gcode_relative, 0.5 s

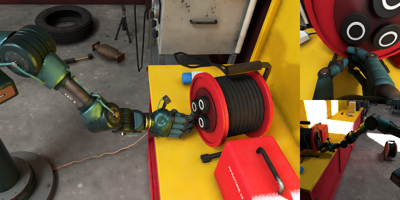R 749 527 759, 53 80 -27, 85 -52 11, 10, tips 0 -13 142, 35 0 144, 12 12 146, -12 17 148, -35 0 144. Camera 1046 -59 1501, -45 55 -71, 75 66 3

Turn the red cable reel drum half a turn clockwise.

G91 G1 X-33.0 Y22.3 Z34.5 A13.7 B23.3 C-5.1 S0.6
M100 (index) 0.0 -1.1 0.0
M100 (middle) 0.0 -1.1 -0.6
M100 (ring) 0.0 -1.2 -0.7
M100 (little) 0.0 -1.1 0.0
